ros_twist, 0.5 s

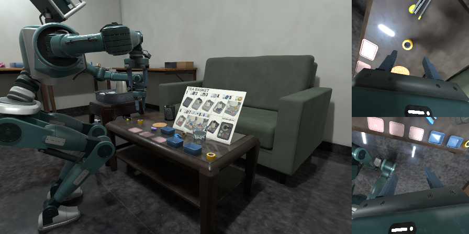R 359 -239 722, 1 0 -100, 63 -78 0, 70. L 511 158 511, 0 0 -100, 81 58 0, 68. Base. Camera 27 -1170 817, 49 83 -26, 86 -51 -1

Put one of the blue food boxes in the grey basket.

right_twist: {linear: {x: 0.000, y: 0.000, z: 0.000}, angular: {x: 0.00, y: 0.00, z: 0.00}}
right_gripper: {position: 0.070}
left_twist: {linear: {x: 0.000, y: 0.000, z: 0.000}, angular: {x: 0.00, y: 0.00, z: 0.00}}
left_gripper: {position: 0.068}
cmd_vel: {linear: {x: 0.048, y: -0.150}, angular: {z: -0.369}}
